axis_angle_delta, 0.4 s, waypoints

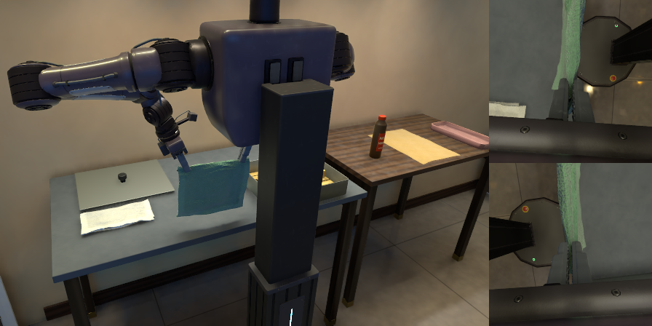R 250 -43 1084, 1 35 -94, 100 -5 0, 4. L 260 150 1084, -1 -35 -94, -100 5 0, 4. Base. Camera -764 449 1630, 80 -40 -45, -43 -90 2

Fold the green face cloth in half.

right position: -0.1 -0.4 -0.1; rotation: -0.98 0.09 0.18 0.9; gripper: 0.0
left position: 0.0 0.4 0.0; rotation: 0.92 -0.21 0.34 0.7; gripper: 0.0
base: 0.0 0.0 0.0
